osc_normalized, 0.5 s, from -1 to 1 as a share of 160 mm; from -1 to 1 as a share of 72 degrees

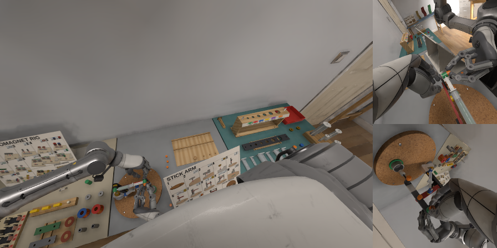R 315 97 209, 99 -17 0, 15 91 -38, 7, tips 17 39 134, 26 62 135, 6 61 135, -11 46 61. L 376 102 212, -21 3 -98, 16 99 0, 11, tips 16 -37 134, 25 -64 135, 7 -64 135, -11 -65 131. Base. Head -24 52. Camera 122 -29 856, 56 -25 -79, -41 -91 0

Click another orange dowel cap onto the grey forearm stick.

[0.030, -0.009, -0.002, 0.000, 0.000, 0.000, 1.00, 0.012, 0.093, -0.038, -0.004, -0.045, -0.015, 0.000, -0.039, -0.017, -0.001, 0.005, -0.007, -0.023, 0.003, 0.004, 0.000, 0.000, 0.000, 0.79, 0.000, 0.000, 0.000, 0.000, 0.000, 0.000, 0.000, 0.000, 0.000, 0.000, 0.000, 0.000, 0.000, 0.000, 0.000, 0.000, 0.000]
